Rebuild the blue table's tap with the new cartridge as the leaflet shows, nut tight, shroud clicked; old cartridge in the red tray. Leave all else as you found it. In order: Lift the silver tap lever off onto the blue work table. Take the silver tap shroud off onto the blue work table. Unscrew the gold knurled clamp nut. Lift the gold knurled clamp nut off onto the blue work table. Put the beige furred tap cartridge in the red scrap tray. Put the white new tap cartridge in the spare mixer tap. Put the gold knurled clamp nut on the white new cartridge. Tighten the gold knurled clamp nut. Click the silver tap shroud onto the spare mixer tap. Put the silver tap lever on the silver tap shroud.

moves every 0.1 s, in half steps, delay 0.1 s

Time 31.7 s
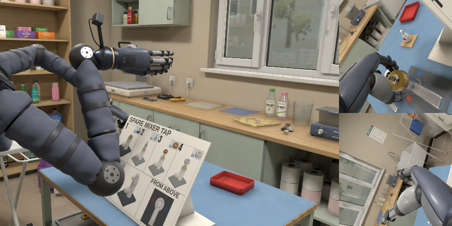C512 R487504499538489592592517464096t515488623i521606624m504606625r487607622l472604602e463578436 L452594576499600500400499494056t515489625i524418626m507417626r490460566l479461560e359514601

L503498504500554498500e496512503
L501500504500552500500e491540507
L500502502500556500500e495560507
L500502500500566500500e503574506
L500500500500574500500e516576498
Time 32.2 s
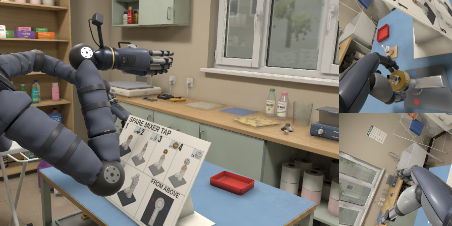C512 R487504499538489592592517464096t515488623i521606624m504606625r487607622l472604602e463578436 L452594576499600500411499545056t515489625i524418626m507418626r490460566l479461560e357520602

L498500500500582500500
L500502498500594500500
L502498500500606498500
L502500500500610500500
L502500498500594500500e590502461
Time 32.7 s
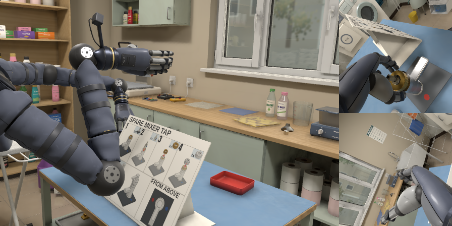C512 R487504499539489592592517463096t515488623i521606624m504606625r487607622l472604602e463578436 L452594576501600500475500597056t515488625i524418626m507418626r490460566l479461560e369534599

L502500498500552502500
L500498500502516502500
hold
hold
hold
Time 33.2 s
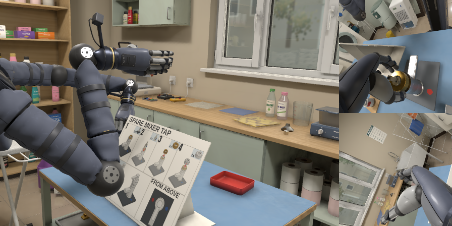C512 R487504499538489592592517464096t515488623i521606624m504606625r487607622l472604602e463578436 L452594576500600500508500600056t515488625i524418626m507418626r490460566l479461560e382534594

hold
hold
L500500500
hold
hold
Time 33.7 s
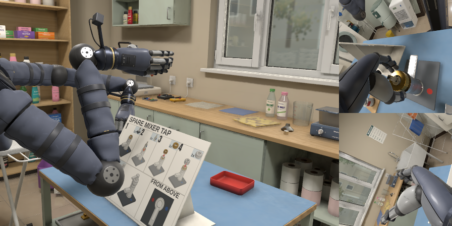C512 R487504499538489592592517464096t515488623i521606624m504606625r487607622l472604602e463578436 L452594576500600500508500600056t515488625i524418626m507418626r490460566l479461560e382534594

hold
L500500500t500494500i500506500m500506500
Lt500490500i500510500
L500500500500498500500t500495500i500505500m500506500
L500500500500492500500t500502500i500506500m500506500
L500500500500478500500t501492499i499506499m500505499
L500500500500460500500t502473494i498514497m499512496r500500497l500500498
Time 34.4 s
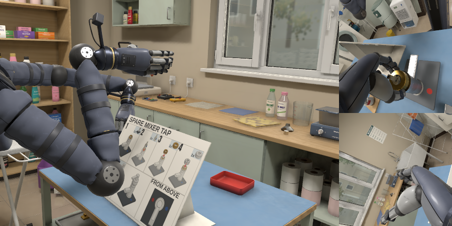C512 R487504499538489592592517464096t515488623i521606624m504606625r487607622l472604602e463578436 L452594576500600500506500600047t515485625i524424626m507423626r490460566l479461560e381534594

L500500502500432498500t504457486i498520494m499518493
L500500502500406498500t505455484i498522494m499519493r500500497l501500497e412488534
L498498500500398500500i497523494m500520493r500500497l501499497
L500498500500402500500t504461487i497522495m500519494r500500497e430464522
L500498500500414498500t505465489i497519495m500517494r500500497l500500498
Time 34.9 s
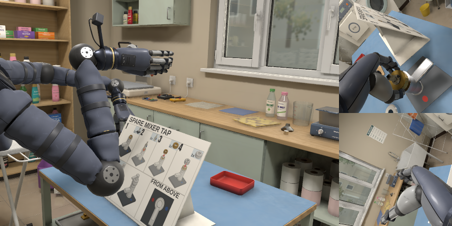C512 R487504499538489592592517464096t515488623i521606624m504606625r487607622l472604602e463578436 L452594576499600500443499582042t514482624i525426625m506425625r490460563l479461556e364533601

L500498500500426498500t504470492i497516496m500514496r500500497l500500498
L500500500500432500500t504477495i497513497m500511497l500500498
L500500500500434500500t504483497i498510498m500508498r500499497l500499498e490464501
L500500498500438500500t503489499i499507499m500505499l500499498
L498500498500438500500i499508499e508482497
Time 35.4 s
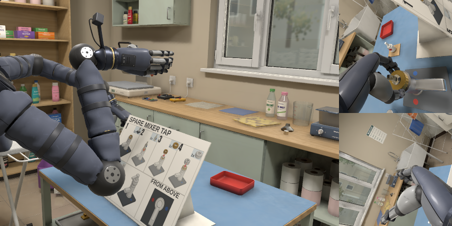C512 R487504499538489592592517464096t515488623i521606624m504606625r487607622l472604602e463578436 L452594576500600500403500526043t515483624i524425626m506425625r490460558l479460553e355523603

L498500498500438500500t503484497i498510498m500507498r499499499l500499499
L500500498500430500500t504476494i498514497m500512496
L500500498500416500500t504470492i498517496m500515495r499498499
L500498498500406500500t505467491i498519496m499516495e557508488
L500498498500398502500t505466491m499517495
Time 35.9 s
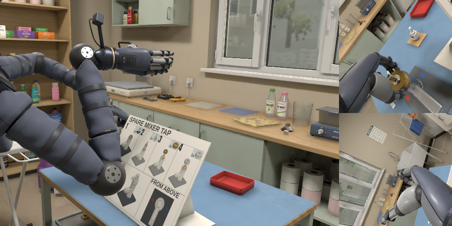C512 R487504499538489592592517464096t515488623i521606624m504606625r487607622l472604602e464578436 L452594576500600500407500463043t514483624i524425626m506425625r490458557l478459552e359523602

L500498498500392502500t505467491m499516495l500500499
L500498498500388502500t504469492i497517496m500515496e598514462
L500498498500388502500t504473493i497516496m500513496
L500498498500388502500t504475494i497514497m501511497e588518453
L499500496501388504500t504477495i498513497e584500450
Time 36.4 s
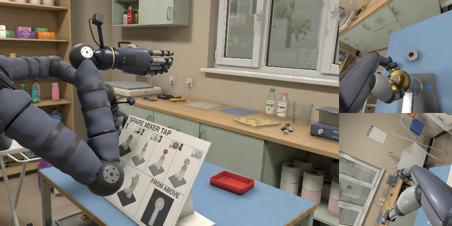C512 R487504499538489592592517463096t515488623i521606624m504606625r487607622l472604602e463578436 L452594576501600499479500402043t515483624i524426626m506425625r490457556l478459551e380526595

Re500500502 L499500496501388504500t504478495m501510497e579470445
L499500496500390502500e575454441
L500500498498390502500t503477495e563454443
L502498498498406502500t503473494i498515497m500512497e544474455
L502498498498446502500t503470492i498516496m499513496
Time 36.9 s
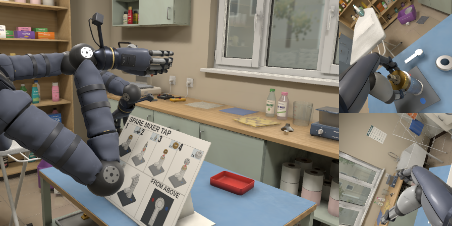C512 R487504499539489592592517463096t515488623i521606624m504606625r487607622l472604602e463578436 L452594576501600501572500431043t515484624i524425625m507425625r490457556l478459551e399519581

Lt504470492i498517496m499514496
Lt505471493
hold
hold
Lt504476495i498514497m500511497
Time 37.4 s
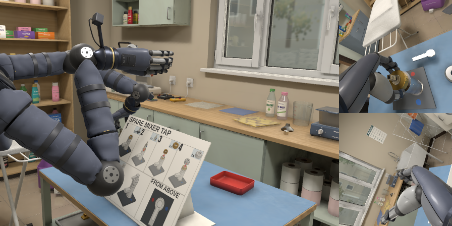C512 R487504499538489592592517464096t515488623i521606624m504606625r487607622l472604602e463578436 L452594576500600500586500449043t515483624i524426625m506425625r490457556l478459551e402519578

Lt501490499i499506499m500505499
L502498498500502500500t500501500i500499500m500499500
L502500498500508500500t499502500i500498500m500498500
L500500498500522500500t500503500i500497500m500497500
L500500500500538500500t500504500i500497500m500497500
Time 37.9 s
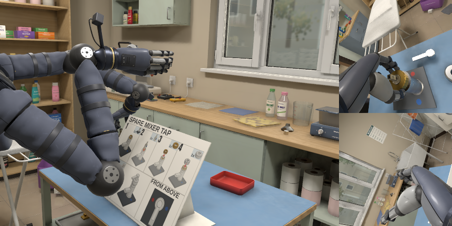C512 R487504499538489592592517464096t515488623i521606624m504606625r487607622l472604602e463578436 L452594576500600500585500447047t515485624i525423626m506423626r490457556l478459551e402519579

L500500502500568500500t500505500i500495500m500494500r500502503l500501503e480474515
L500500500500594500500t500503500i499496500m500496500r500503504
L498498500500606500500t500501500i499498500m501498500r500502506l501502506e456460530
L498498500500610500500l501501503
L498500500500610500500t500499500e439470539
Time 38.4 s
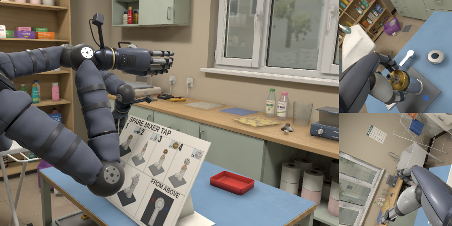C512 R487504499538489592592517464096t515488623i521606624m504606625r487607622l472604602e463578436 L452594576500600500533500406057t515489624i524418626m506417626r490460560l478460554e396512583

L500500498500608500500r500500502l500500502e424490549
L500500500500608500500r500500502
L500500500498608498500e401522554
L498500500498608498500r500500502l501500502
L498500502500606498500
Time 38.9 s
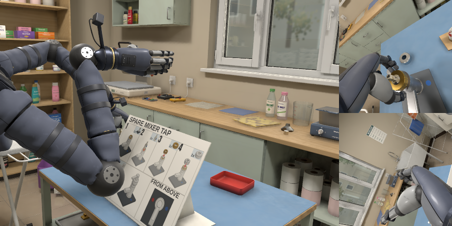C512 R487504499538489592592517464096t515488623i521606624m504606625r487607622l472604602e463578436 L452594576499600500436500423056t515488624i524418626m507418626r490460564l478461558e375510596

L500500502500592498500r500500502
L500500502498576500500
L500500502498568500500
L503500504498562500500
L503498504500554498500e496502501
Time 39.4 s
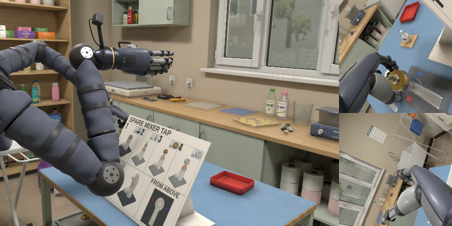C512 R487504499538489592592517464096t515488623i521606624m504606625r487607622l472604602e463578436 L452594576499600500400499494056t515488624i524418626m507418626r490460566l479461559e360510600

L502498502500550498500e485536510
L500500502500550500500e486556512
L498502502500554500500e488572512
L500500500500564500500e499582508
L498500500500574500500e514576498
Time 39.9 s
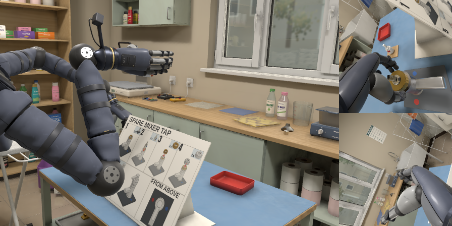C512 R487504499538489592592517464096t515488623i521606624m504606625r487607622l472604602e463578436 L452594576500600500409499542056t515488624i524418626m507418626r490460566l479461559e358519602

L500502498500584500500
L502500500500598500500
L502500500500608500500
L502500498500610500500e597510460
L502498498500586500500
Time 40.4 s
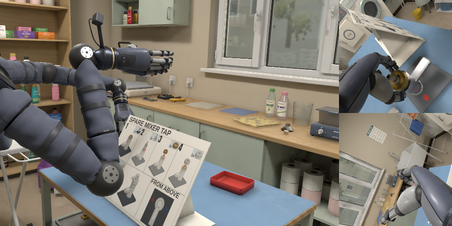C512 R487504499539489592592517463096t515488623i521606624m504606625r487607622l472604602e463578436 L452594576500600500469500595056t515488624i524418626m507418626r490460566l479461559e371533598

L500498500500542500500
hold
L498500502502502500500
hold
hold
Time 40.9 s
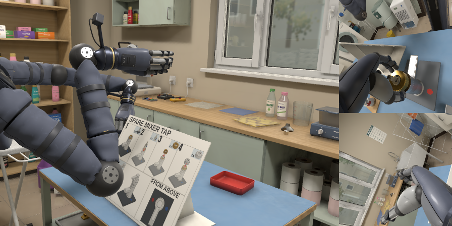C512 R487504499538489592592517464096t515488623i521606624m504606625r487607622l472604602e462578435 L452594576500600499508501600056t515488624i524418626m507418626r490460566l479461559e381534594

Lt500492500i500508500m500506500
L500500500500498502500t500490500i500510500
L498500500500496500500t500495500i500505500
L498500500500492500500t500502500m500506500
L500500500500480500500t501492499i499506499m500504499r500500499
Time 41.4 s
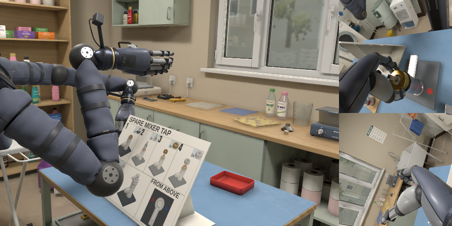C512 R487504499538489592592517464096t515488623i521606624m504606625r487607622l472604602e463578435 L452594576500600500507500600046t514485625i524423626m507423626r490460566l479461559e381534594

L500500500500460500500t503474494i499515497m499512496r500500497l500500498
L498500502502430500500t505457486i498522495m499518493e438490531
L498500502502406500500t506455483i498523493m499520492r500500497l501500497
L498498500500398498500t506456484i497524494m499521493r500500497
Re498498500 L498498500500402498500t506460486i497523494m499519493l501499498e426464520
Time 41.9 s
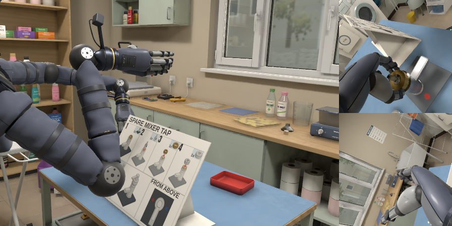C512 R487504499538489592592517464096t515488623i521606624m504606625r487607622l472604602e464579436 L452594576499600501459499591042t513482624i524425625m506425625r490460563l479461557e369532599

L498498498500414498500t506464488i497520495m500517494r500500497l500500498
L500498498500428500500t505470492i498518496m500515496l500500498
L500498498500436500500t505475494i498515497m500512497r500499497l500500498e482462502
L498500498500438500500t504480496i499512498m500509498r500499497l500499498
L497500496500438500500t504482497i499511498m500508498l500499498e492488501
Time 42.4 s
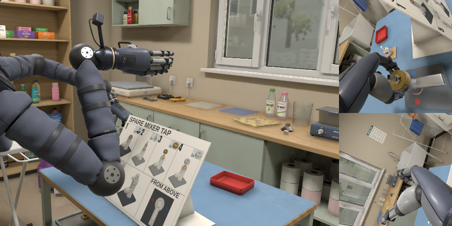C512 R487504499538489592592517464096t515488623i521606624m504606625r487607622l472604602e463578436 L452594576499600500407499538043t514483624i524425625m506425625r490460560l479460554e356523602

L497500496500438500500t503484497i499511498m500508498r500499498l500499498
L498500498500438500500t504482497i499512498
L498500498500430500500t505476495i498514497m500512497r500499499l500499499
L499498496502418500500t505470492i498517496m500514495r500499499
L499498496502408502500t505468491i498519496m500515495
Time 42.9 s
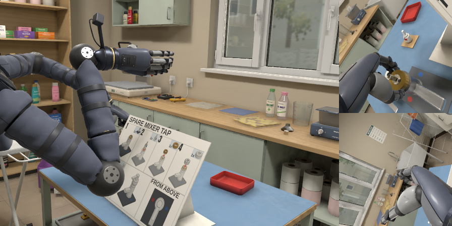C512 R487504499538489592592517464096t515488623i521606624m504606625r487607622l472604602e463578436 L452594577500600499402500480043t514483624i524424626m506425625r490458557l478459551e356523602

L502498498500398502500r500499499e574508482
L501498496500392500500t505469492
L501498496502390502500e596510464
L502498498502388502500t506471493i497517496m499513496
L502498498502388502500t506473494i497515497m499512497e590516453
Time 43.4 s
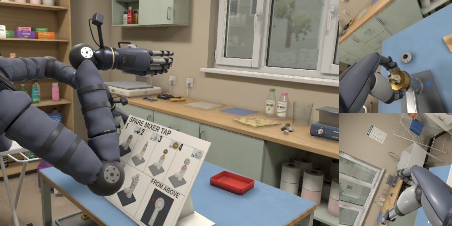C512 R487504499539489592592517463096t515488623i521606624m504606625r487607622l472604602e463578436 L452594577501600499458499409043t513483624i525425626m507425625r490457556l478458551e375526597

L502498498500390502500t506475494i498514497m499511497e584502450
Re497500494 L502500498500390502500t505476495e579474447
L502500498500390502500m500510497e573454443
L502498498500388502500t504475494m500511497e567452442
L502498500500402502500t504474494i498515497e552464450
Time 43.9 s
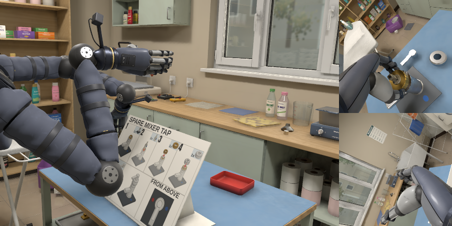C512 R487504499539489592592517463096t515488623i521606624m504606625r487607622l472604602e462578435 L452594576501600500555499417043t515483624i524425626m506425625r490457556l478458551e396523585

L504498499500444502500t504472494i498516497m500512497
L502498500500480500500t504471492i498517496m500513496
Li498518496m500514496
Lt504471493
Lm500513496
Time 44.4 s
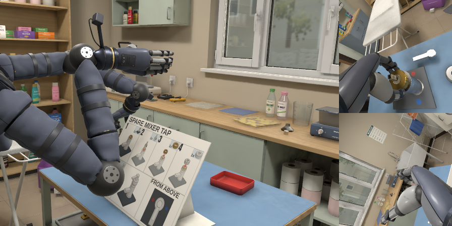C512 R487504499538489592592517464096t515488623i521606624m504606625r487607622l472604602e463578436 L452594576500600500587500450043t515483624i523424626m506425625r490457556l478458551e402519579

Lt503474494i498516497m500512497
Lt501488498i499507499m500506499
L502498500500502500500t500501500i500499500m500499500
L502498500500504500500t500502500i500498500m500498500
L502500500500506500500t500503500i500497500m500497500
L500500500500516500500t500504500i500497500m500497500
L500500500500532500500t500505500i500495500m500495500r500501502l500501501e494480503
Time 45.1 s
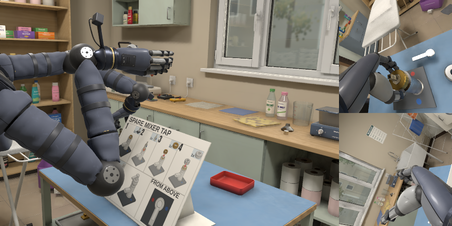C512 R487504499538489592592517464096t515488623i521606624m504606625r487607622l472604602e463578436 L452593576500600500585500447049t514485624i523421626m506422626r490457556l478458551e402519579

L500500502500560500500t500503500i500497500r500502506l500501503
L498500500500588500500i500499500m500498500r500501505
L498498500500604500500t501500500r500501503l501502506
L498498500500608500500t501499500r500502503l501500503e450462533
L498500500500608500500r500502504l500500503
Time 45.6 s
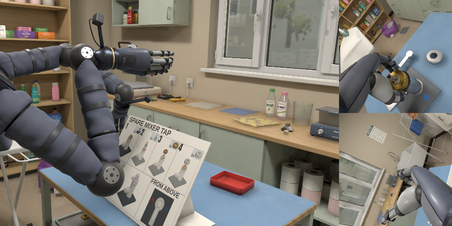C512 R487504499538489592592517464096t515488623i521606624m504606625r487607622l472604602e463578436 L452593576500600500529500404056t515489624i523418626m506418626r490459561l478460556e396512583

L500500498500610500500l500500502
L500500498500610500500m501500500l500500502e416506552
L500500500500608500500r500499501
L498500502498608500500r500499501l501500501e398528551
L498500502498608498500
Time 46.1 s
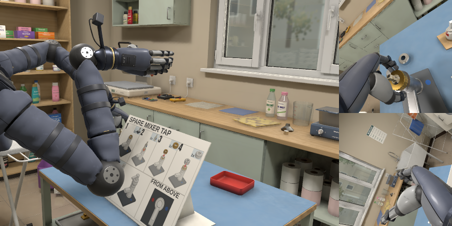C512 R487504499538489592592517464096t515488623i521606624m504606625r487607622l472604602e463578436 L452593576499600500433500426055t515488624i523418626m507418626r490460565l478460559e377509595

L498500502500596498500e430502522
L500498502500580498500l500501501
L502500500498568500500
L502500502498562500500
L503498504500556498500e492496501
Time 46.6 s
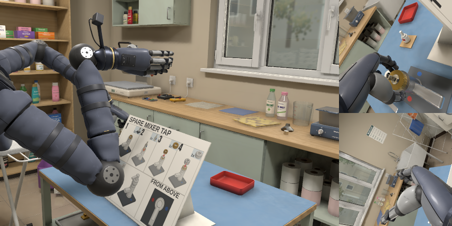C512 R487504499538489592592517464096t515488623i521606624m504606625r487607622l472604602e463578436 L452594576499600500400499496055t515488624i523418626m507418626r490460566l479461560e361510600

L501498504500550498500e487526508
L500500502500548500500e486550512
L500502502500552500500e488566512
L500502502500562500500e497578508
Re502500500 L500500500500572500500e510578501
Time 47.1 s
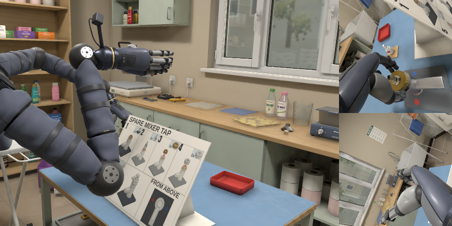C512 R487504499538489592592517464096t515488623i521606624m504606625r487607622l472604602e463578436 L452593576500600500410500543055t515488624i523418626m507418626r490460566l479461560e358517602

L500500500500580500500
L500500500500592500500
L502498500500604500500
L502500498500610500500
L500500498500600500500
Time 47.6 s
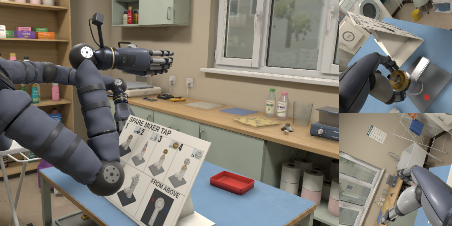C512 R487504499539489592592517463096t515488623i521606624m504606625r487607622l472604602e463578436 L452593576500600500471500596055t515488624i523418626m507418626r490460566l479461560e369532599

L500500498500560502500
L500500500502522502500
hold
hold
hold
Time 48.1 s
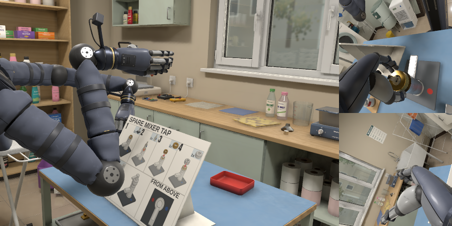C512 R487504499538489592592517464096t515488623i521606624m504606625r487607622l472604602e463578436 L452593576500600500509500600055t515488624i523418626m507418626r490460566l479461560e382534594

Lt500499500m500501500
Lt500495500i500509500m500506500
L500500500500498500500i500510500
L498500500500496500500t500495500i500505500m500506500e496492503
L498500500500492500500t499500500i500502500
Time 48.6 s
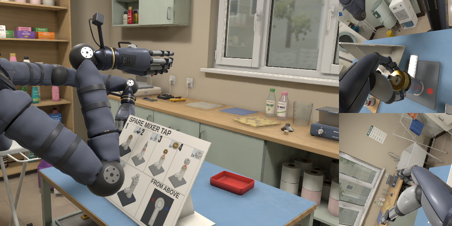C512 R487504499538489592592517464096t515488623i521606624m504606625r487607622l472604602e463578436 L452593576500600500508500600047t515486624i524424626m507423626r490460566l479461560e382534594

L500500502500480500500t501483498i499509498m499507498r500500499l500500498
L500500500500462500500t504467492i498518496m499515495r500500497l501500497
L500500500500430500500t506455484i498524493m499521492
L498500500500406500500r500500497l501499497e416484534
L498498500500398498500i498525493m499521492r500500497
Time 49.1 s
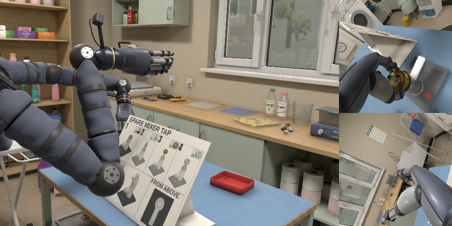C512 R487504499538489592592517464096t515488623i521606624m504606625r487607622l472604602e463578436 L452594576499600500468499595043t514483624i524425626m506425625r490460563l479461557e374533598

L498498500500402498500t505461487i497523494m499519493l500500498e426466522
L498500500500414498500t505466490i497520495m500517495r500500497l500500498
L498500500500426500500t505472493i497517496m500514496l500500498
L498500498500434500500t504478495i498514497m500511497r500499497l500499498
L498500498500436500500t504482497i499512498m500509498l500499498
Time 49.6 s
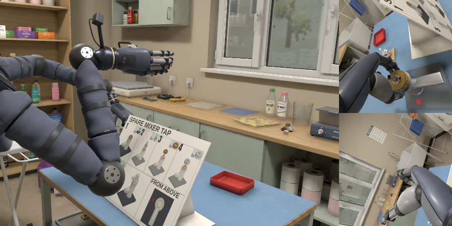C512 R487504499538489592592517464096t515488623i521606624m504606625r487607622l472604602e463578436 L452593576499600500410499543043t514483624i524425626m506425625r491460559l479460554e357525602

L498500498500438500500t504484497i499511498m500508498r499499498l500499498e492488501
L498500498500438500500t504482497i499512498m500509498r499499498
L497500496502436500500t504478496i498514497m500511497l500499499
L497500496502428502500t505472494i498517497m500514496r500499499
L500500498500418500500t505469492i498519496m500516495r500498499
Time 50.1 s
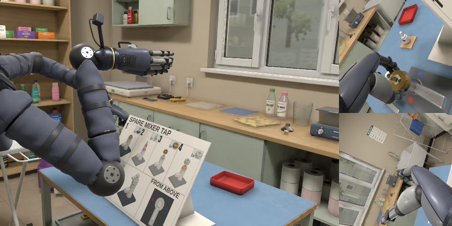C512 R487504499538489592592517464096t515488623i521606624m504606625r487607622l472604602e463578436 L452593577500600500401500485044t514483624i524425626m506425625r490459556l478459551e356522603

L500500498500408500500t505469492
L499500496502398502500e576508481
L501500496502390502500t505470493i498518496m499515496
L501500496502388502500t504472493m499514496e598508464
L501498496502390502500t505473493i498516496m499513496
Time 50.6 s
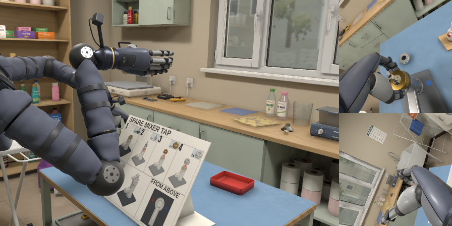C512 R487504499539489592592517463096t515488623i521606624m504606625r487607622l472604602e463578436 L452593577501600499451500413043t515484624i524425626m506426625r490457556l478458551e371526599

L502500498500390502500t504474494m500512496
L502500498500390502500t504475495i498515497m500511497e584502450
Re500502500 L501500496501390504500t504475495e581466444
L501500496501388504500i499515497e575448441
L502500498500388502500e565452443
